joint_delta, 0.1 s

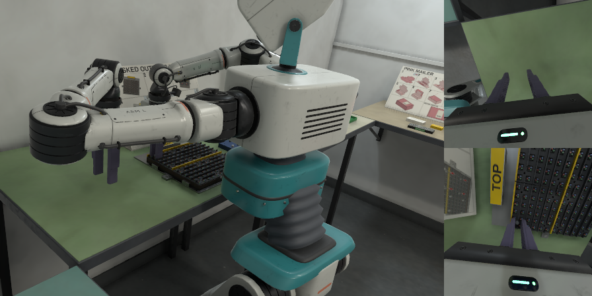R joints 105 -12 -113 67 -65 73 -26, 446 110 41, -1 0 -100, -99 -14 1, 16. L joints 82 90 -74 133 96 -96 -38, 299 360 91, 0 0 -100, 99 14 0, 50. Torso joints 288. Base. Camera -501 755 551, 66 -65 -38, -66 -74 13

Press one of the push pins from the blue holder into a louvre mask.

R501502500500498499500507 B500500500
